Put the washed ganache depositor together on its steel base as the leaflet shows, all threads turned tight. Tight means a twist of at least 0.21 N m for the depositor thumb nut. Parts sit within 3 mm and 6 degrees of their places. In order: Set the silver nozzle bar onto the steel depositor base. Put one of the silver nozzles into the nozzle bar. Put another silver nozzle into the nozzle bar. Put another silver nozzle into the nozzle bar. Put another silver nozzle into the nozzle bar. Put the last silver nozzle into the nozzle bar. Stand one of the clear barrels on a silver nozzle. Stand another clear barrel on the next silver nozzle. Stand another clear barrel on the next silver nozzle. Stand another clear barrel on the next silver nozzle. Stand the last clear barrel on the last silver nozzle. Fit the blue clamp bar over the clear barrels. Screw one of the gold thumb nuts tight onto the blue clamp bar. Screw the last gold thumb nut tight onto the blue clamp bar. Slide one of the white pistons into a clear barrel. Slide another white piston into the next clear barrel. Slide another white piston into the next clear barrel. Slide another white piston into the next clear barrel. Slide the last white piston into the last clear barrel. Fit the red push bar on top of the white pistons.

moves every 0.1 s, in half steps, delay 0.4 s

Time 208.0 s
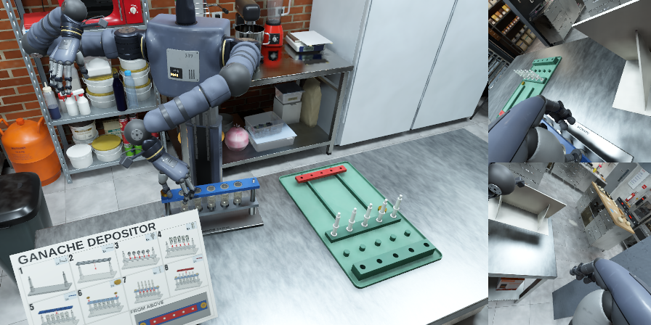C537 R369629519500600500482500402096t515488623i521606624m504606625r487607622l472604602e312620580 L453686449500600500404500529036t515473623i524422625m506422625r490460566l479461559e496610492

Lt492512501
L502500506500500500500t491505500
Lt496498500
L502500500t498495500
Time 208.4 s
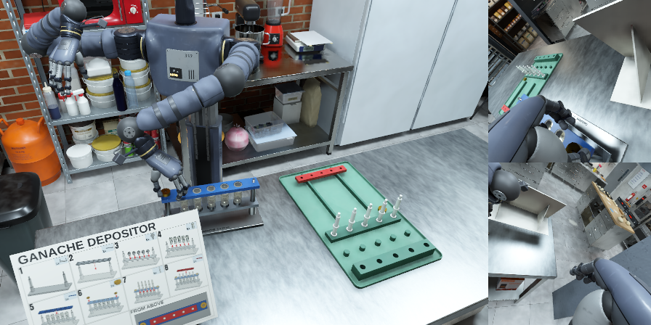C537 R369629519500600500482500402096t515488623i521606624m504606625r487607622l472604602e312620580 L448686453500600500404500527045t524483624i524422625m506422625r490460566l479461559e492611492

L508500506
L515500513t500496499
L525500511t499495499
L534500504t499493499
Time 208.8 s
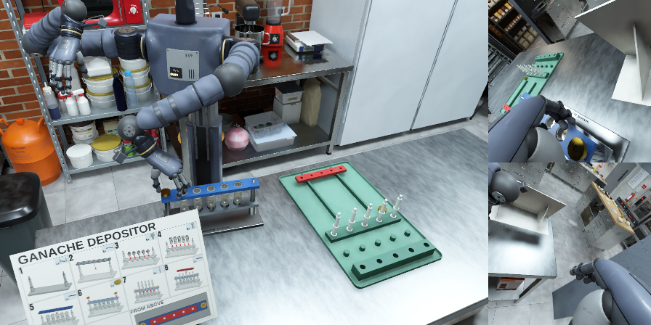C537 R369629520500600500482500402096t515488623i521606624m504606625r487607622l472604602e312620580 L448686455500600500404500527051t515489625i524422625m506422625r490460566l479461559e492611492

L536498492t499491499
L533498482t501488500
L523500475t505488500e508492500
L511500471t507491500
